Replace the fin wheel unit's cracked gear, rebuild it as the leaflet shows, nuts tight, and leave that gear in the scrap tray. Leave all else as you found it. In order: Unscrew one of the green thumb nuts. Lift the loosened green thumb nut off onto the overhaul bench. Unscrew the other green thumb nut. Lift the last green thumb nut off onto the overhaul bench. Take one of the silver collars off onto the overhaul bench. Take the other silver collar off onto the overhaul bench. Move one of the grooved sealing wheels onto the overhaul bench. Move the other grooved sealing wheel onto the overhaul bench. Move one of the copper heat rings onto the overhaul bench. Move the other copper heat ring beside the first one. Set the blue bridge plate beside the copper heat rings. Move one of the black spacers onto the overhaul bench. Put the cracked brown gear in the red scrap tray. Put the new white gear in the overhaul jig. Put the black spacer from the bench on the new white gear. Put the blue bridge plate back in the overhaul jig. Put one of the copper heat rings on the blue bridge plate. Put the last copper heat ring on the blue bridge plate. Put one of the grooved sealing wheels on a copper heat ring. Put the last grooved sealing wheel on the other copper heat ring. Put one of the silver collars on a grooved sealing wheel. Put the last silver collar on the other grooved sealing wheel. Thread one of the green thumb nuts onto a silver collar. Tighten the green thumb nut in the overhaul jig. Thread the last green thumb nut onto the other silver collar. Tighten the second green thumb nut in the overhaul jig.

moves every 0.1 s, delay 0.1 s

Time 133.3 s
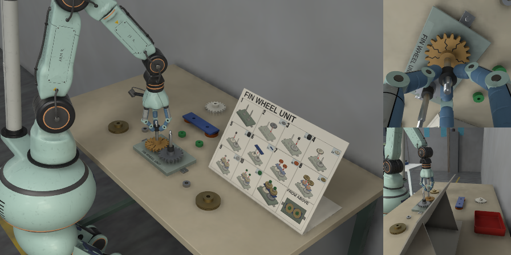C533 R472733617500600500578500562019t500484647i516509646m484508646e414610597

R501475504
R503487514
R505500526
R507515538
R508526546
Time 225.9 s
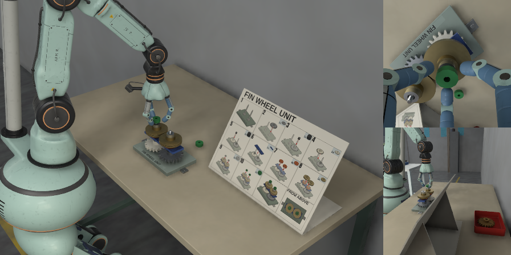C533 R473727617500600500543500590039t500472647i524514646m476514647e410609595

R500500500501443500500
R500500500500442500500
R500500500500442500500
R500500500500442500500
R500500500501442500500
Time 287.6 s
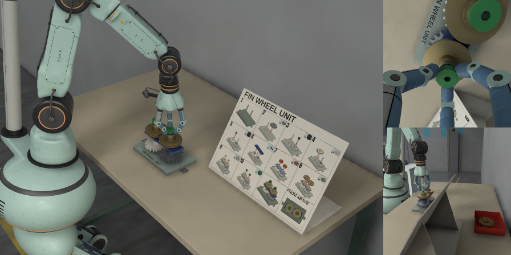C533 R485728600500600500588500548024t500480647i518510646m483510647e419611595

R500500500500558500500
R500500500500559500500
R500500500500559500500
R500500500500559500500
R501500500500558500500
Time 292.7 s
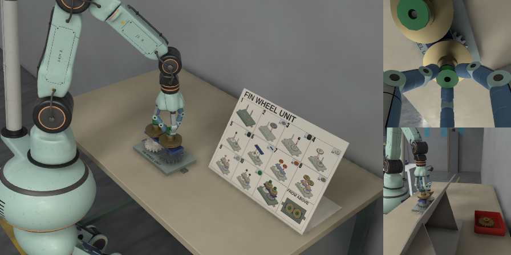C533 R485728601500600500594500466024t500480646i518510646m483510646e419611595

R501500500500551500500t500518491i478487487m521487487
R500500500499552500500t500520490i476486485m523486485
R500500500499552500500t500521489i475486484m524486484
R500500500499552500500
R500499500500550500500
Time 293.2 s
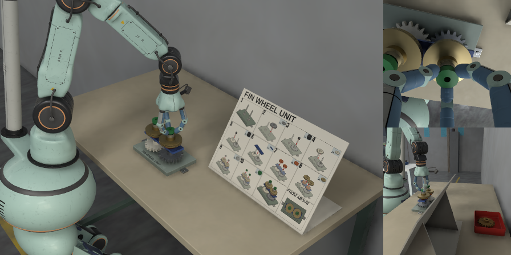C533 R485728601500600500526500403023t500481646i517510646m483510646e419611595

R500499500500544500500
R500500500499536500500
R501500500499529500500
R500499499500523500500i473490484m522482484
R500499499500518500500i472492485m521480485
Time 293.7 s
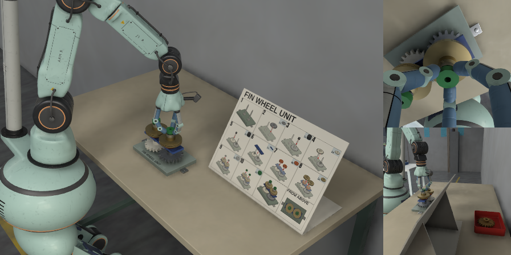C533 R485728601500600500458500409023t500481646i519506646m486514645e419611595

R500500499500515500500m519479485
R501499499500514500500i471494485m518478485
R500499499500513500500
R500500500499512500500i471495485m518476485
R500499500499511500500
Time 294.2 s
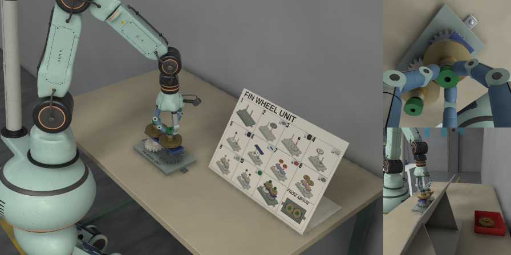C533 R485728601500600500436500424023t500481646i519505645m486514645e419611595

R500499499500512500500i470496484m517475484
R500500499500513500500
R500499499500515500500i469498484m517474484
R500499499500516500500
R500500499500512500500i469499484m516473483
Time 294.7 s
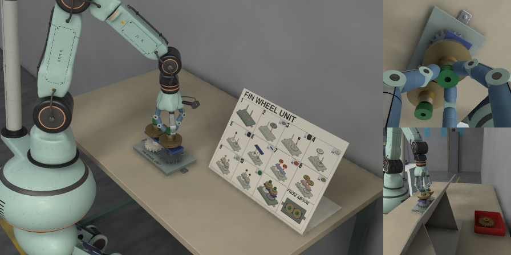C533 R486728601500600500419500441023t500481646i519505645m486514645e419611595

hold
Ri471501486m516471483
Rt501520489i471502486m517470482
Rt501516493i478499490m516477487
Rt500505498i493500497m506493497
R499499501500500500500t500499500i501500500m499501500
R499500501t500497500i502502500m497501500
R499498501500499500500t500496500i503503500m495502500
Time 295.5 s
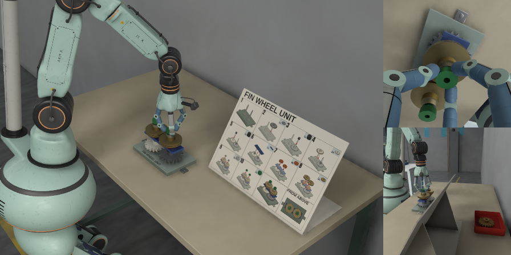C533 R486728600500600500416500446025t500480646i519504645m485516646e419611595

R499489501500489500500t500483499i514512500m483506500
R499477501500476500500t500472500i527521500m474510501
R498462506500462500500t500465500i532523500m468514500
R495453512500452500500t500464500i532522500m466517500
R492453517500448500500t500469500i528518500m469516499
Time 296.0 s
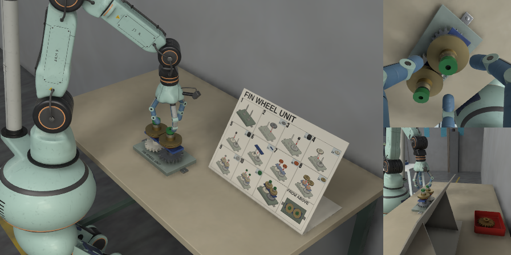C533 R485719602500600500438500421080t500451647i543523646m460525647e413610595

R490460520500449500500t500481500
R492472517501458501500
R495483511501469501500t500496500
R498492506500482501500
hold
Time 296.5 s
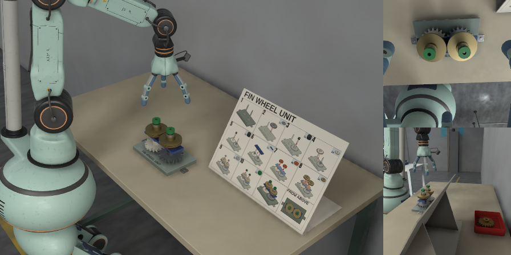C533 R481700610500600500516500401142t500420647i571541646m429541646e402608593

hold
hold
hold
hold
hold
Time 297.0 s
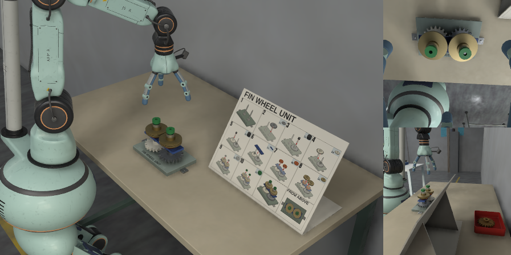C533 R481699611500600500521500402142t500418647i571541646m429541646e402608593

hold
hold
hold
hold
hold
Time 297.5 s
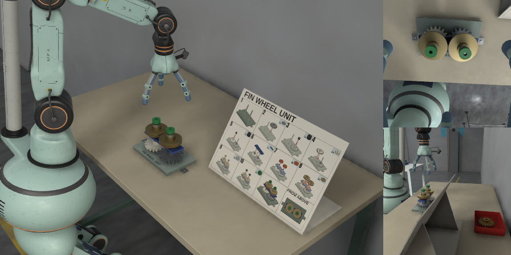C533 R481700611500600500521500402142t500418647i571541646m429541646e402608593

done
